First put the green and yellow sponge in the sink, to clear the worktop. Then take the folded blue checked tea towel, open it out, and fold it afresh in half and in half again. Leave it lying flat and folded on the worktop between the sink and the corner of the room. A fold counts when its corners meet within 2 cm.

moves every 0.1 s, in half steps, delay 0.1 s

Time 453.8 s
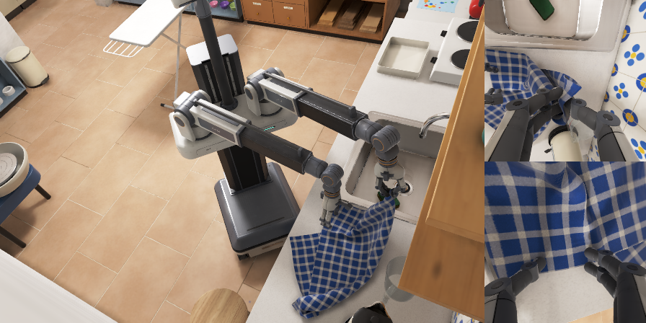C551 R528848438497598482441484421055t500463646i512535647m488535647e509786464 L577793426514597478586477454000t500504644i512490645m488492646e553740460

hold
hold
R499500502
R499504502
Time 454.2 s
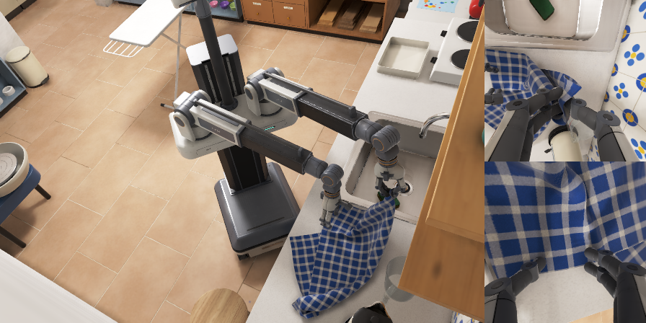C551 R528848438498598482441484421055t500463646i512535647m488535647e509786464 L577793426514597478586477454000t500504644i512490645m488492646e553740460

R499508502
R497496501
hold
hold
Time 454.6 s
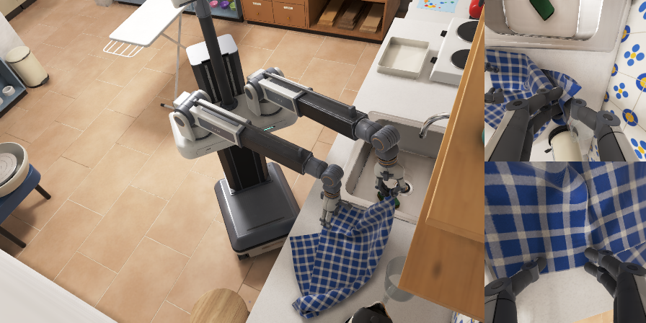C551 R528848438498598482441484421054t500464646i512535647m488535647e509786463 L577793426514597478586477454000t500504644i512490645m488492646e553740460

hold
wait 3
R491498496
R482498486
R477498479
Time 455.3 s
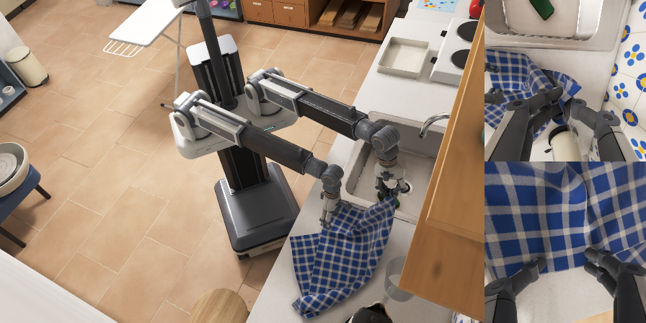C551 R527848437498598482441484421055t500464646i512535647m488535647e508786462 L577793426514597478586477454000t500504644i512490645m488492646e553740460

R475498478
R475498478
R473498477
R475498478t500501500
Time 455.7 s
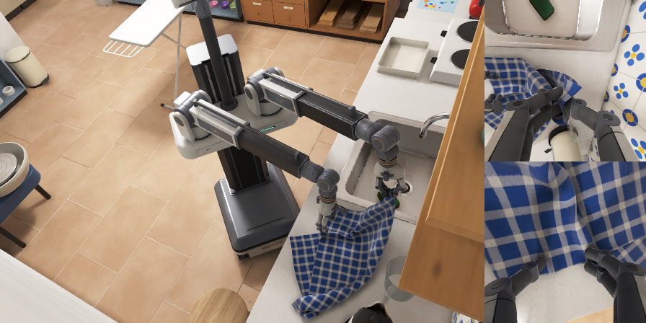C551 R523848433498598482441484421055t500464646i512535647m488535647e505786459 L577793426514597478586477454000t500504644i512490645m488492646e554740460

R475498478
R475498478
R475498478
R475498478
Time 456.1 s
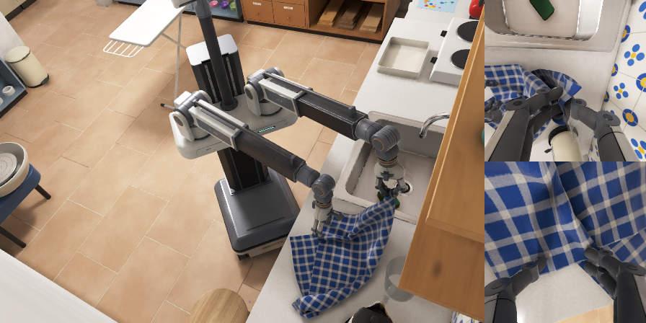C551 R518848427498598482441484421054t500464646i512535647m488535647e499786454 L577793426514597478586477454000t500504644i512490645m488492646e553740460

R475498478
R475498478t500501499
R477498479
R481498485
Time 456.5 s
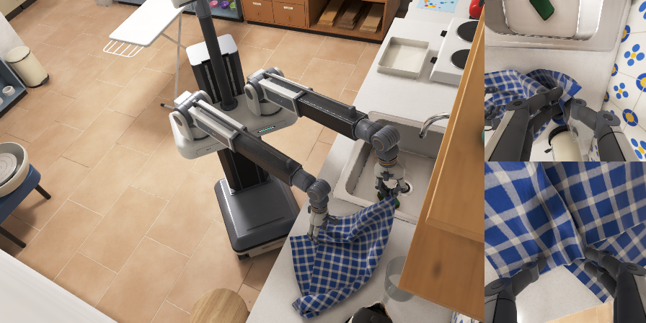C551 R514848423498598482441484421054t500464646i512535647m488535647e496786451 L577793426514597478586477454000t500504644i512490645m488492646e553740460

hold
R497496501
hold
Rt500499501
